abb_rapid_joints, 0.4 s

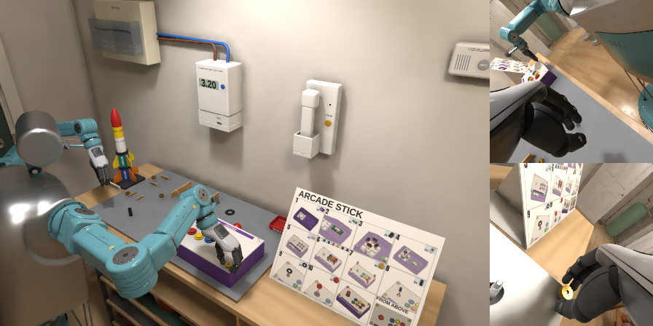R joints 76 105 -52 122 65 -105 106, 362 -576 94, 0 0 -100, -3 -100 0, 24, tips 15 27 124, 24 66 125, 6 66 125. L joints 115 46 -76 123 119 -68 -21, 387 76 143, 0 0 -100, 18 98 0, 15, tips 15 -32 124, 24 -62 125, 6 -61 125. Torso joints 152. Base. Camera -238 -1089 842, 71 53 -46, 59 -80 -1
T_ROB_R: MoveAbsJ [75.5,105.4,-52.3,122.1,65.3,-104.8,106.1], vmax, fine, tool0;
T_ROB_R: g_MoveTo 24.4;
T_ROB_R: Set_thumb [14.5,26.6,124.5];
T_ROB_R: Set_index [23.9,66.1,125.1];
T_ROB_R: Set_middle [6.3,65.8,125.0];
T_ROB_L: MoveAbsJ [114.9,45.7,-76.4,123.4,118.9,-68.1,-21.0], vmax, fine, tool0;
T_ROB_L: g_MoveTo 14.5;
T_ROB_L: Set_thumb [15.1,-31.9,123.9];
T_ROB_L: Set_index [23.8,-61.7,125.4];
T_ROB_L: Set_middle [6.5,-61.2,125.2];
Set_torso [151.8];
Set_base [0.0,0.0,0.0];

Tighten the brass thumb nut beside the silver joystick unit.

T_ROB_R: MoveAbsJ [75.7,105.7,-52.1,122.2,65.5,-104.8,105.8], vmax, fine, tool0;
T_ROB_R: g_MoveTo 25.6;
T_ROB_R: Set_thumb [14.7,26.2,124.5];
T_ROB_R: Set_index [23.9,66.8,125.1];
T_ROB_R: Set_middle [6.3,66.8,125.0];
T_ROB_L: g_MoveTo 14.6;
T_ROB_L: Set_thumb [15.2,-31.9,123.9];
T_ROB_L: Set_index [23.8,-61.1,126.1];
T_ROB_L: Set_middle [6.5,-60.7,125.5];
